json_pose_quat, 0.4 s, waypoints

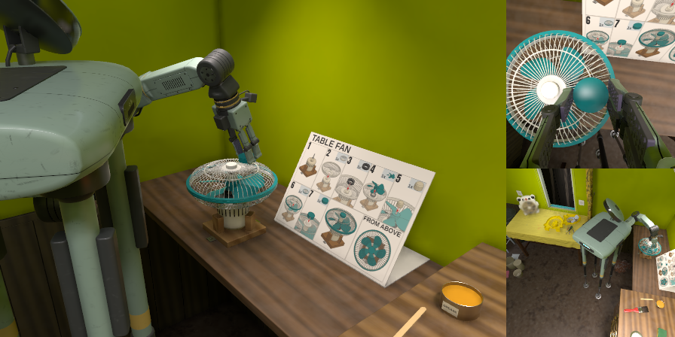R 393 -412 276, 19 -28 -94, -81 -58 1, 46. Base. Camera -662 -309 664, 92 -11 -38, -12 -99 -2
{"arm": {"position": [0.393, -0.412, 0.276], "rotation": [0.083, 0.876, -0.450, 0.153], "gripper": 0.046}, "base": [0.000, 0.000, 0.000]}

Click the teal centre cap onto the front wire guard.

{"arm": {"position": [0.451, -0.375, 0.262], "rotation": [0.084, 0.863, -0.476, 0.148], "gripper": 0.037}}
